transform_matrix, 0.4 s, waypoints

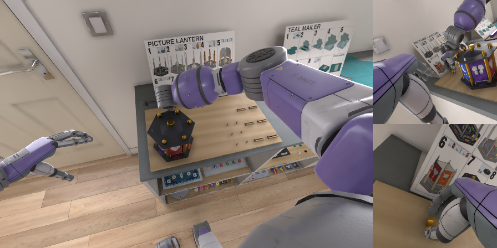R 561 -114 852, 0 0 -100, 93 -38 0, 25, tips 15 27 125, 24 67 125, 7 67 125, -10 40 66. L 366 207 993, 12 -45 -88, -67 62 -40, 96, tips 15 12 123, 21 -106 124, 4 -106 125, -13 -107 122. Base. Head -21 55. Camera 100 -25 1400, 54 -20 -82, -35 -94 0
right matrix: 0.377 0.926 -0.003 0.561 0.926 -0.377 0.003 -0.114 0.001 -0.004 -1.000 0.852; gripper: 0.025; thumb: 0.015 0.027 0.125; index: 0.024 0.067 0.125; middle: 0.007 0.067 0.125; ring: -0.010 0.040 0.066
left matrix: -0.729 -0.675 0.115 0.366 -0.643 0.618 -0.453 0.207 0.234 -0.404 -0.884 0.993; gripper: 0.096; thumb: 0.015 0.012 0.123; index: 0.021 -0.106 0.124; middle: 0.004 -0.106 0.125; ring: -0.013 -0.107 0.122
base: 0.000 0.000 0.000
head: -0.359 0.956

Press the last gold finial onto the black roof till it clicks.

right matrix: 0.378 0.926 0.000 0.561 0.926 -0.378 0.003 -0.114 0.003 -0.001 -1.000 0.846; gripper: 0.026
left matrix: -0.729 -0.674 0.115 0.366 -0.643 0.618 -0.453 0.207 0.234 -0.405 -0.884 0.993
